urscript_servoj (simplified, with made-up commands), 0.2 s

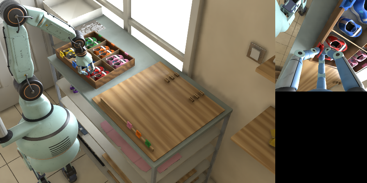R joints 94 2 136 21 35 -24, -30 -348 904, 1 -15 -99, 8 -99 15, 0, tips 0 -12 146, 4 2 146, -5 5 146. Torso joints 165. Base. Camera -1265 309 2144, 54 -45 -71, -63 -77 1
servoj([1.6401, 0.0369, 2.3764, 0.3680, 0.6190, -0.4215])
rq_move(254)
set_thumb([0.000, -0.012, 0.146])
set_index([0.004, 0.002, 0.146])
set_middle([-0.005, 0.005, 0.146])
set_torso([0.165])
set_base([0.000, 0.000, 0.0000])

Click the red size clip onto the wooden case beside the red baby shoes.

servoj([1.6350, 0.0459, 2.3896, 0.3810, 0.5886, -0.4324])
rq_move(201)
set_thumb([0.000, 0.012, 0.130])
set_index([-0.024, -0.014, 0.119])
set_middle([0.025, -0.014, 0.118])
